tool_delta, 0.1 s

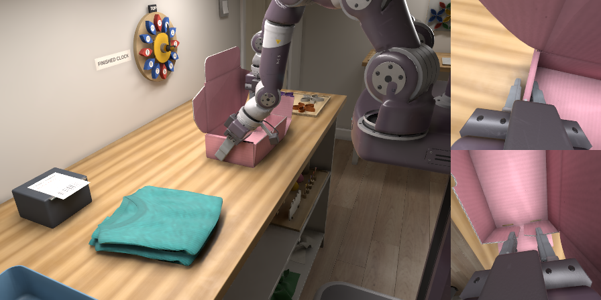R 102 412 1147, -3 100 1, -89 -3 46, 41. L -22 465 944, -55 82 15, 42 11 90, 22. Base. Camera 492, -1 43 90, 100 3 0

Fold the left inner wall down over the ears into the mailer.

R499497509503500500503 L504500498495504500502 B500500500
